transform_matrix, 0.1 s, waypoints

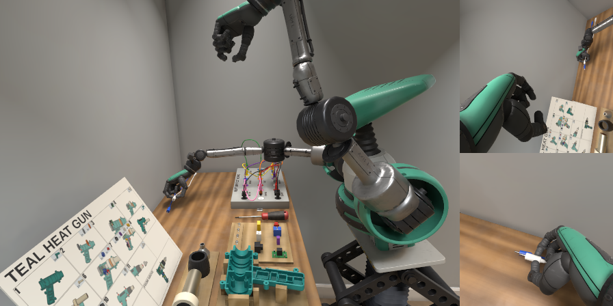R 766 -193 39, 0 49 -87, 100 -1 -1, 2, tips 18 34 107, 19 57 108, 6 45 65, -10 42 58, -22 41 53. L 480 134 568, 34 20 -92, -72 68 -13, 13, tips 17 -27 107, 17 -66 107, 6 -44 75, -10 -40 66, -21 -39 59. Base. Camera 412 848 536, 10 -96 -27, -99 -9 -5
right matrix: 0.008 1.000 -0.003 0.766 0.870 -0.006 0.494 -0.193 0.494 -0.007 -0.870 0.039; gripper: 0.002; thumb: 0.018 0.034 0.107; index: 0.019 0.057 0.108; middle: 0.006 0.045 0.065; ring: -0.010 0.042 0.058; little: -0.022 0.041 0.053
left matrix: -0.599 -0.723 0.344 0.480 -0.707 0.679 0.197 0.134 -0.377 -0.125 -0.918 0.568; gripper: 0.013; thumb: 0.017 -0.027 0.107; index: 0.017 -0.066 0.107; middle: 0.006 -0.044 0.075; ring: -0.010 -0.040 0.066; little: -0.021 -0.039 0.059
base: 0.000 0.000 0.000

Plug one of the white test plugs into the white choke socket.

right matrix: 0.025 1.000 0.005 0.736 0.932 -0.025 0.362 -0.155 0.362 -0.004 -0.932 0.070; gripper: 0.001; thumb: 0.018 0.038 0.105; index: 0.020 0.053 0.106; ring: -0.010 0.041 0.058; little: -0.021 0.041 0.053
left matrix: -0.602 -0.724 0.337 0.479 -0.705 0.680 0.202 0.134 -0.375 -0.117 -0.920 0.568; middle: 0.006 -0.043 0.075
